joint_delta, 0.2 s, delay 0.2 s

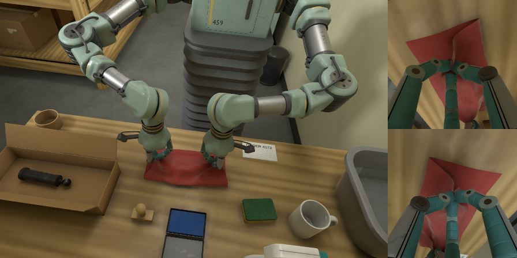R joints 74 37 -90 99 -134 98 45, 496 -186 61, 0 0 -100, -98 22 0, 0, tips 0 -3 145, 8 8 146, -6 3 140. L joints 74 12 -91 89 -138 103 62, 484 3 61, 0 0 -100, 96 30 0, 2, tips 0 7 146, 10 -5 145, -7 -6 146. Torso joints 466. Camera 890 -54 676, -66 -3 -75, -12 99 6

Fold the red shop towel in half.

R471515495540476485537531t500527479i466477466m522488482 L474507490538476492539534t500472479i467519470m533521467
